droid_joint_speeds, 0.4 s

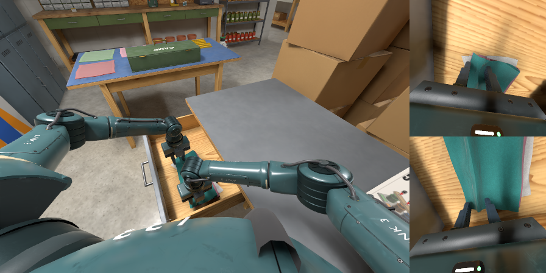R joints 65 -12 -108 72 -112 71 47, 331 136 683, 1 1 -100, 70 -71 0, 32. L joints 63 45 -93 82 73 -66 -95, 474 275 685, 0 0 -100, 70 -71 0, 32. Torso joints 352. Base. Head 18 46. Camera 106 25 1281, 66 22 -72, 31 -95 0

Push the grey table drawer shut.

[0.15, 0.05, 0.11, 0.21, 0.08, 0.14, 0.08, 0.71, 0.13, 0.10, 0.06, 0.20, 0.05, -0.18, 0.05, 0.71, 0.000, 0.000, 0.000, 0.000, 0.00, 0.00]
